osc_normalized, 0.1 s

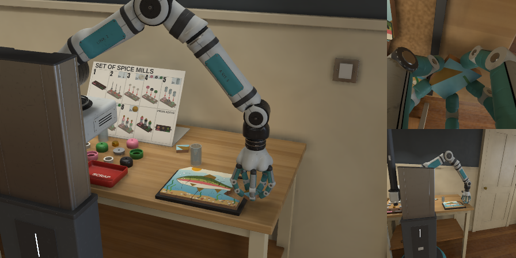R 152 -569 51, 0 0 -100, -67 -74 0, 41, tips 0 -27 146, 29 -10 146, 15 23 146, -17 26 145, -32 -11 146. Base. Camera -1039 -856 781, 85 34 -40, 37 -93 -1

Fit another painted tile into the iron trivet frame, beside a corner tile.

[0.010, 0.047, 0.006, 0.000, 0.000, -0.283, 0.67, 0.000, 0.000, 0.000, 0.000, 0.000, 0.000, 0.000, 0.000, 0.000, 0.000, 0.000, 0.000, 0.000, 0.000, 0.000, 0.000, 0.000, 0.000]
